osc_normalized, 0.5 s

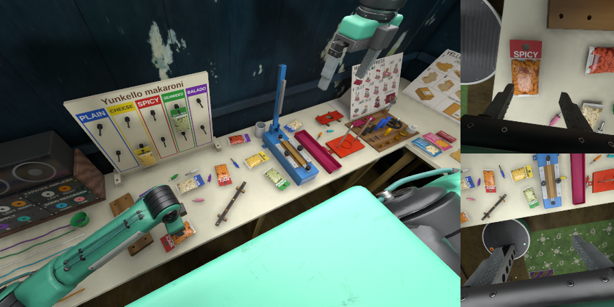R 394 -443 520, 0 0 -100, 1 -100 0, 110. L 419 42 80, 11 1 -99, 99 7 11, 72. Base. Camera 135 -23 746, 57 -28 -78, -43 -90 1

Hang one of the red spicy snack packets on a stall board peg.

[0.000, 0.000, 0.000, 0.000, 0.000, 0.000, -1.00, -0.105, 0.060, -0.104, -0.011, 0.156, 0.183, -0.31, 0.000, 0.000, 0.000]
